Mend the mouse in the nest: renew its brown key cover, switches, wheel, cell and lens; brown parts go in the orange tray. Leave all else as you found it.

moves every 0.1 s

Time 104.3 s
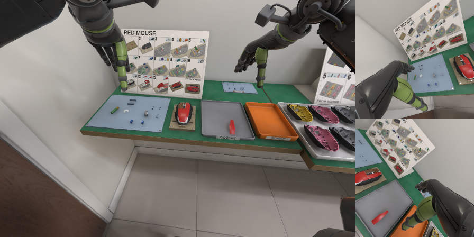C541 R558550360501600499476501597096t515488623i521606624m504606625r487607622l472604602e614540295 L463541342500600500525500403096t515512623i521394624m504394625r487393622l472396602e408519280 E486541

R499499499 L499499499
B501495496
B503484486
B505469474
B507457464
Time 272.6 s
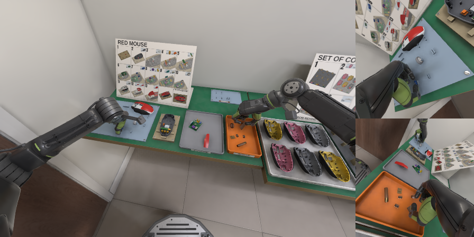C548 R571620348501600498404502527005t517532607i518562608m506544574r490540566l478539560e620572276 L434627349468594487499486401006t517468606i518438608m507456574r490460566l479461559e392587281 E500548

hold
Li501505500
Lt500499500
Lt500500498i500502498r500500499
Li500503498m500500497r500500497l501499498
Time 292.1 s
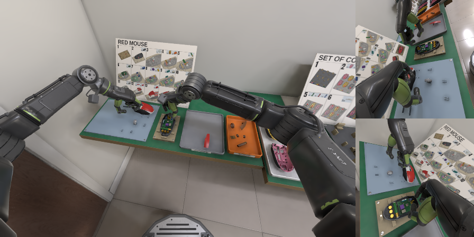C548 R490613357491599493444500583008t518531606i518563608m507543574r490540566l478539559e578573308 L446614364499600501406500466017t517476607i517430608m507457574r490460566l479461559e393571290 E500548

hold
hold
hold
Rt503502501i500502501m500500501
Rt523513502i498519509m499500514r500499505l500500501
Rt541530496i501552507m497529546r498509535l499500517
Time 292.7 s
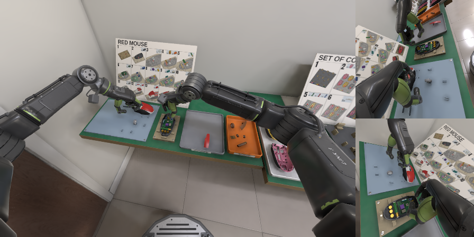C548 R491613357491599493444501583007t530536609i516573614m506542582r490539569l478539560e578573308 L446614364499600501406500466017t517476607i517430608m507457574r490460566l479461559e393571290 E500548

Rt544546483i503566496m497582545r493551554l493521541
Rt525555470i509558481m499603517r493595533l482564537
Rt499550467i509532481m501580487r494596498l482580511
Rt491530478m501534481r498560477l485560490
Rt491511492i502500501m500507494l496520490
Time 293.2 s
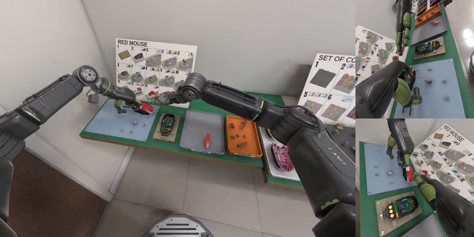C548 R491613357491599493444501583027t560602573i526642599m504647608r482642601l460616592e578573308 L446614364499600501406500466017t517476607i517430608m507457574r490460566l479461559e393571290 E500548

Rt498493506i494477519m499478513r500496503l499503497
Rt495478514i491445529m499431514r502456521l501484509
Rt484465514i492419522m501403482r506411505l511445507
Rt471456504i497428508m503422455r507409467l518425480
Rt469462497i501457498m502463454r505441450l515441463
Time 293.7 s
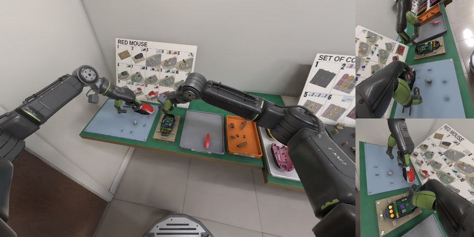C548 R491613357491599493444501583000t539564587i516558627m505546589r489547594l470548590e578573308 L446614364499600501406500466017t517476607i517430608m507457574r490460566l479461559e393571290 E500548

Rt479477493i501484497l510476461
Rt488488495i500498499m500499492l504497484
Rt496498497i500496499r500500494l501500494
R501500499499502500500t498499498l500500497
R501500499499505500500t499499498
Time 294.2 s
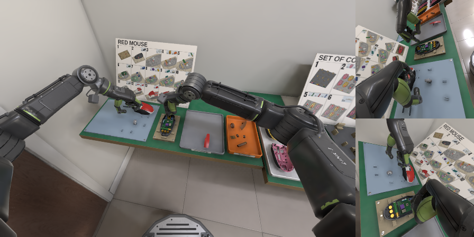C548 R491613357491599492445501584000t523545582i517548625m506544575r490540567l478539561e578573308 L446614364499600501406500466017t517476607i517430608m507457574r490460566l479461559e393571290 E500548

R501502498500510500500t499499498
R501503498500514500500t499499498
R501504498500516500500
R501504498500517500500t499500500
R501504498500518499500
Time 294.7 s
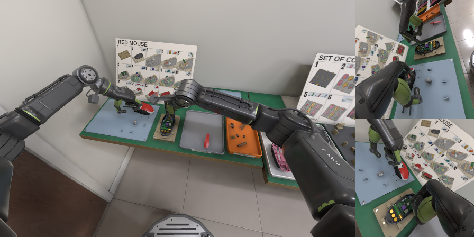C548 R491615357489599495470501595000t521544580i517548624m506544575r490540567l478539560e576575308 L446614364499600501406500466017t517476607i517430608m507457574r490460566l479461559e393571290 E500548

R501504498500518499500
R500504498500518500500e488502502
R501504498500518500500
R501503498500518500500
R502505498500517499500
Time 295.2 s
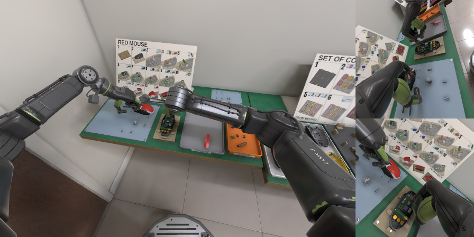C548 R491618356489599499504501600000t521544580i517548624m506544575r490540566l478539560e570577308 L446614364499600501406500466017t517476607i517430608m507457574r490460566l479461559e393571290 E500548

R501504498500515499500
R501503498500512500500
R501502499500507500500
hold
hold
hold
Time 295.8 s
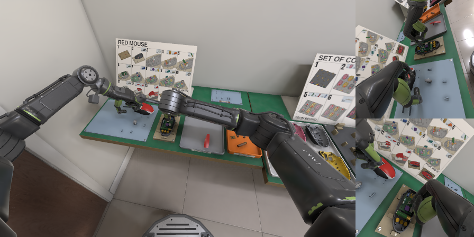C548 R491620356490599501518501598000t521544580i517548624m506544575r490540566l478539560e565579308 L446614364499600501406500466017t517476607i517430608m507457574r490460566l479461559e393571290 E500548

hold
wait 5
R500502499501501500500
R499505499501501501500
R499506498
R500505498
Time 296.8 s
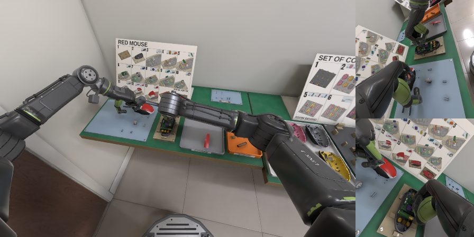C548 R490622356489599502519500598000t521544580i517547624m506544575r490540566l478539560e565580308 L446614364499600501406500466017t517476607i517430608m507457574r490460566l479461559e393571290 E500548

R501504498
R500506498i500501500
R500508497
R499510497i500501500
R499513496
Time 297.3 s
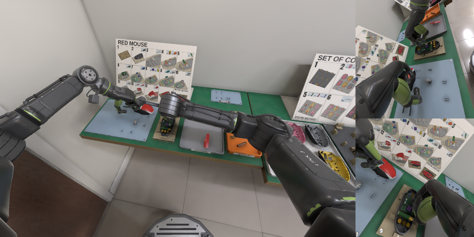C548 R490622357489599503519499598000t521544580i518546624m506544575r490540566l478539560e565581308 L445614364499600501406500466017t517476607i517430608m507457574r490460566l479461559e393571291 E500548

R499514495i500502501
hold
hold
Ri500501500
hold
hold
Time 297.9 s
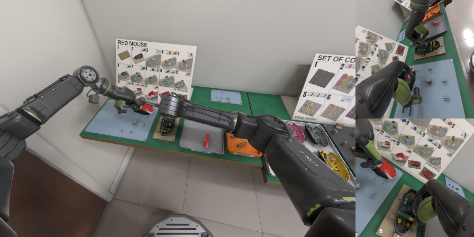C548 R490622357488599504519499598000t521544580i518546624m506544575r490540566l478539560e565581308 L445614364499600501406500466017t517476607i517430608m507457574r490460566l479461559e393571291 E500548

R499509495i499503501
R499504496e499498501
R500498497e500495502
R501493498
R501488499
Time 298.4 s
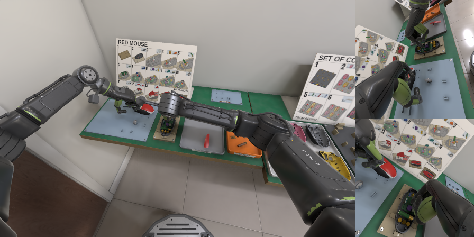C548 R490621356489599502519500598000t521544580i517549624m506544575r490540566l478539560e565579308 L446614364499600501406500466017t517476607i517430608m507457574r490460566l479461559e393571290 E500548

R502486500i500497499 L501498499500500500500
R505489503
R508494506
R510498508i500499500
R510500508
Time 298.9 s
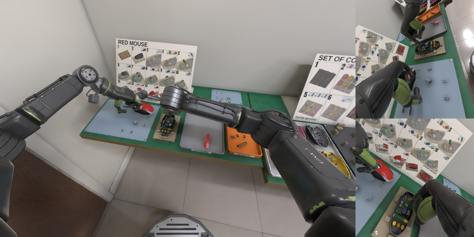C548 R493617359489599502519501598000t521544580i518546624m506544574r490540566l478539560e567577309 L446614364500600500406500466017t517476607i517430608m507457574r490460566l479461559e393571290 E500548

R508502506i500501501
R505504502i500502501
R502504500
R501501499
hold
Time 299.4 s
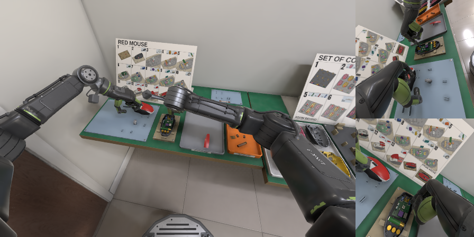C548 R495619360489599501519501598000t521544580i517548625m506544574r490540566l478539560e568578308 L446614364500600500406500466017t517476607i517430608m507457574r490460566l479461559e393571290 E500548

hold
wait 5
R501503499
R501506499
R501507499501500499500
R501506499
